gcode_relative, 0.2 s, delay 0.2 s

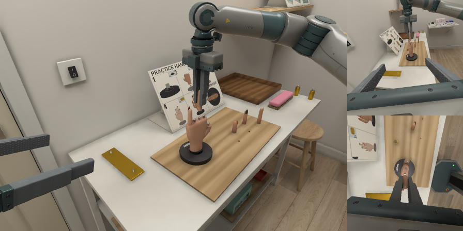R 637 -235 242, 0 0 -100, -100 10 0, 16. L 610 211 310, 18 -92 -36, -98 -19 0, 128. Base. Camera 257 271 555, 61 -61 -51, -72 -70 -3

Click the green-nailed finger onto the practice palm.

T1 G91 G1 X0.7 Y3.7 Z-4.3 A0.1 B-0.1 C-0.2 S0.0
